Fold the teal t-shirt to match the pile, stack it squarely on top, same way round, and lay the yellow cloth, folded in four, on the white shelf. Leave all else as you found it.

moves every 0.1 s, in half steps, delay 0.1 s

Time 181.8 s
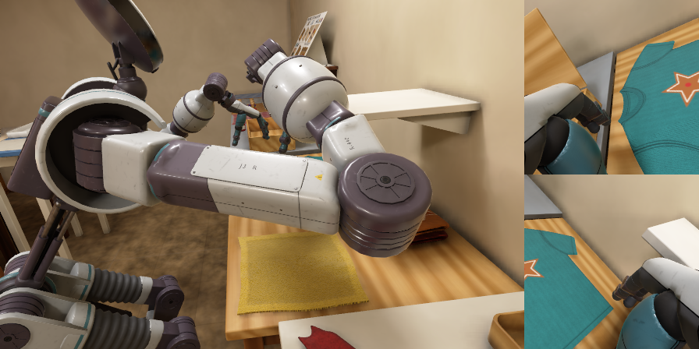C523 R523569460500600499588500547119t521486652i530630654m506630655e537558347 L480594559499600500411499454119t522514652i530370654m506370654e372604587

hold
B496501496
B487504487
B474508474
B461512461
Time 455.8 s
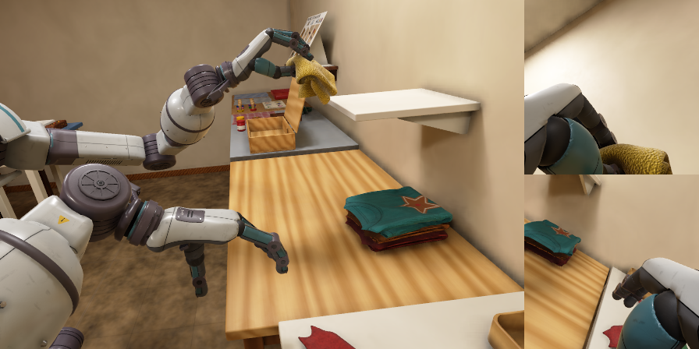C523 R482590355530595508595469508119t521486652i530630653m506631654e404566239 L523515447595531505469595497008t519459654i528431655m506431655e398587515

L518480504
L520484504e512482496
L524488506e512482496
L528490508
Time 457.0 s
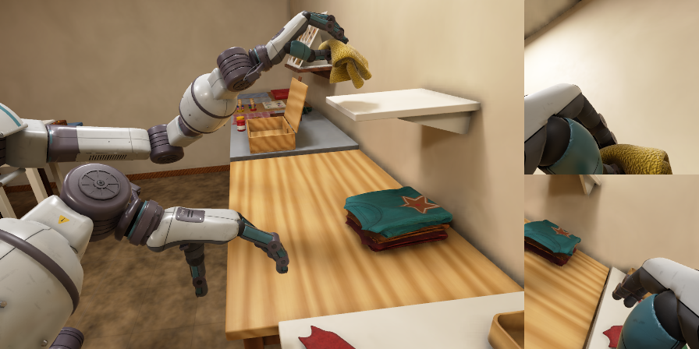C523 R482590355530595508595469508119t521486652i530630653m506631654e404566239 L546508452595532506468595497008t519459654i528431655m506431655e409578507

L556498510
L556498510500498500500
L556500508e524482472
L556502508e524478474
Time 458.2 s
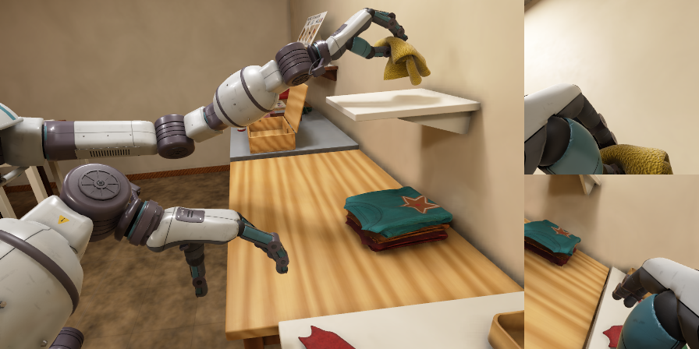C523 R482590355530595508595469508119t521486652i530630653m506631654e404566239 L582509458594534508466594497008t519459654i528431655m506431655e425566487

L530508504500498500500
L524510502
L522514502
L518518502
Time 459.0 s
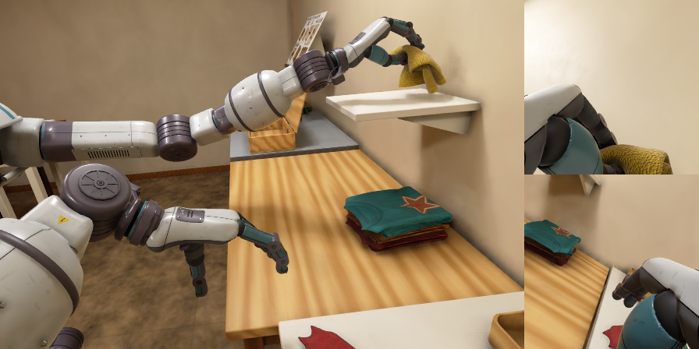C523 R482590355530595508595469508119t521486652i530630653m506631654e404566239 L592515459593535508466594497008t519460654i528431655m506431655e430565476

L496508500500500502500
L492506502
L490508500500500502500
L490512498
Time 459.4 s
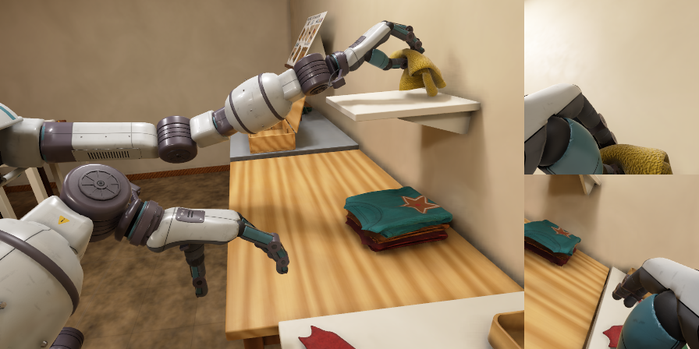C523 R482590355530595508595469508119t521486652i530630653m506631654e404566239 L592517459593535508465594497008t519460654i528431655m506431655e429566477

L490512498500500504500
L488510498
L484508500500500504500
L484512500
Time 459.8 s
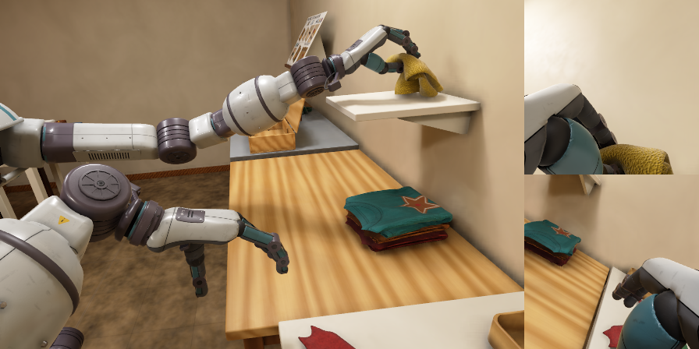C523 R482590355530595508595469508119t521486652i530630653m506631654e404566239 L590519458593537508463593497008t519460654i528432655m506431655e428568480

L484510498500500502500e488506522
R500500500 L482512498500500504500
L480510500
L480512498500500504500
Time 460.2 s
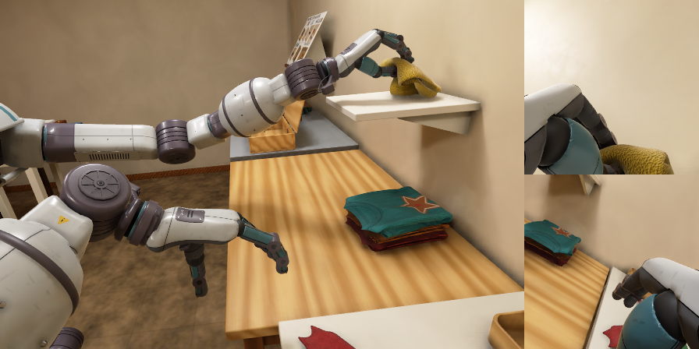C523 R482590355530595508595469508119t521486652i530630653m506631654e404566239 L586522458592539509461592497008t519460654i528432655m506432654e425570485

L482512498500500504500
L482508498
L482508498498500502500
L482508498498500504500
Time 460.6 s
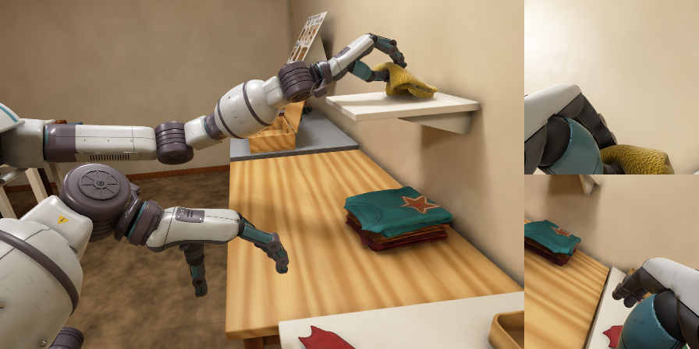C523 R482590355530595508595469508119t521486652i530630653m506631654e404566239 L582524458591541509460591497008t519460654i528432655m506432654e423572488

L482508498
L484506500
L488504500500500502500
L494502500
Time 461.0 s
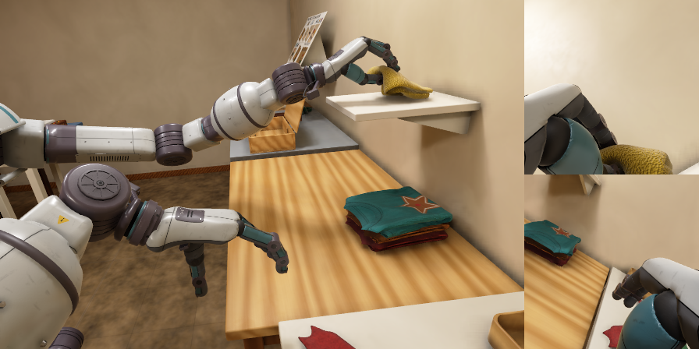C523 R482590355530595508595469508119t521486652i530630653m506631654e404566239 L578526457590542508458591496008t519460654i528432655m506432654e421575491

hold
hold
hold
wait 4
L496500498
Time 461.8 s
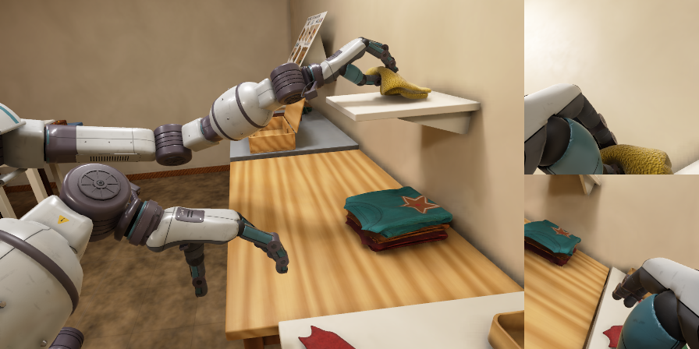C523 R482590355530595508595469508119t521486652i530630653m506631654e404566239 L577526457590543508458590496008t519460654i528432655m506432654e420575492

L492502496500500502500
L490504496500500504500
L490504496
L490502494500500502500
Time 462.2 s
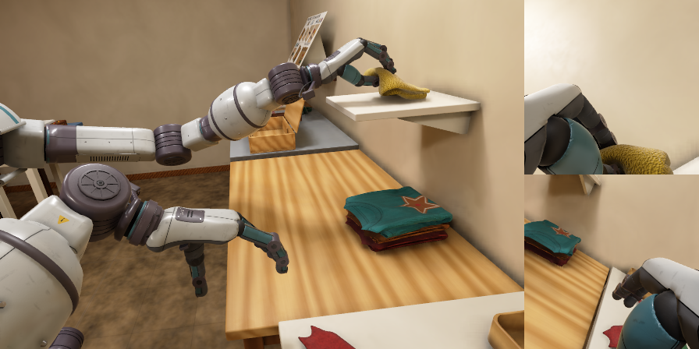C523 R482590355530595508595469508119t521486652i530630653m506631654e404566239 L575527457589544508456590496008t519460654i528432654m506432654e420575493

L492504494500502504500
L492504494
L490504496500500504500
L490504496
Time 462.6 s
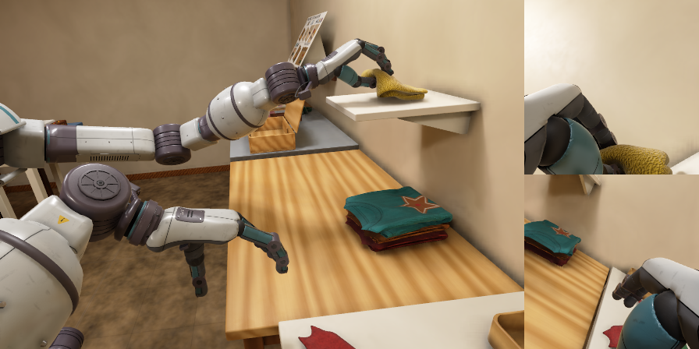C523 R482590355530595508595469508119t521486652i530630653m506631654e404566239 L573528455589545508455589496008t519460654i528432654m506432654e419575494

L490502496e494494512
L490504496500500504500e494494512
L490502498e496498508
L490504496500500504500e496498508
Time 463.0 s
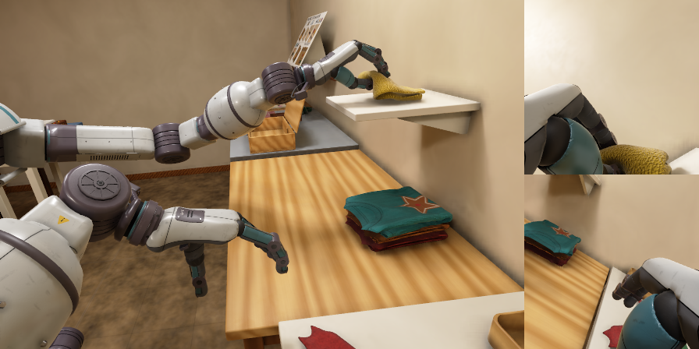C523 R482590355530595508595469508119t521486652i530630653m506631654e404566239 L571529455588547508453588496008t519460654i528432654m506432654e418575496

L490504496500500504500
L490504496500502504500
L490504498498502506500
L490504500498500506500
